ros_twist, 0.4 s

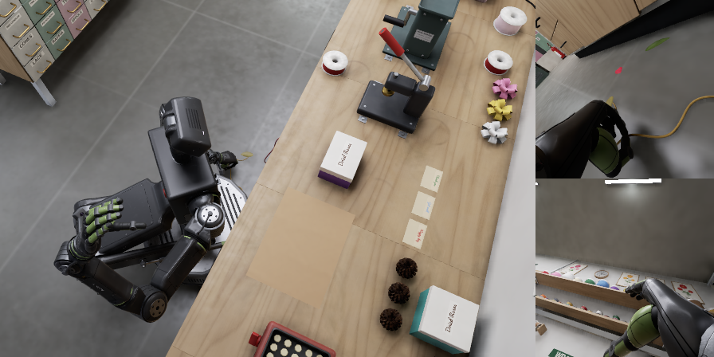R -138 -316 1194, 97 -16 19, -17 11 98, 96, tips 15 -12 123, 21 106 124, 4 106 125, -13 107 122, -28 104 102. L 256 323 24, 0 0 -100, -98 -18 0, 0, tips 18 -37 106, 20 -50 107, 7 -45 65, -10 -43 57, -22 -41 52. Camera -4 -720 2062, 19 40 -90, 93 -35 4

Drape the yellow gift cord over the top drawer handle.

right_twist: {linear: {x: 0.000, y: 0.000, z: 0.000}, angular: {x: 0.00, y: 0.00, z: 0.00}}
right_gripper: {position: 0.096}
right_thumb: {thumb_x: 0.000, thumb_y: 0.000, thumb_z: 0.000}
right_index: {index_x: 0.000, index_y: 0.000, index_z: 0.000}
right_middle: {middle_x: 0.000, middle_y: 0.000, middle_z: 0.000}
right_ring: {ring_x: 0.000, ring_y: 0.000, ring_z: 0.000}
right_little: {little_x: 0.000, little_y: 0.000, little_z: 0.000}
left_twist: {linear: {x: 0.004, y: 0.001, z: 0.065}, angular: {x: 0.00, y: 0.00, z: 0.00}}
left_gripper: {position: 0.000}
left_thumb: {thumb_x: 0.000, thumb_y: 0.000, thumb_z: 0.000}
left_index: {index_x: 0.000, index_y: 0.000, index_z: 0.000}
left_middle: {middle_x: 0.000, middle_y: 0.000, middle_z: 0.000}
left_ring: {ring_x: 0.000, ring_y: 0.000, ring_z: 0.000}
left_little: {little_x: 0.000, little_y: 0.000, little_z: 0.000}
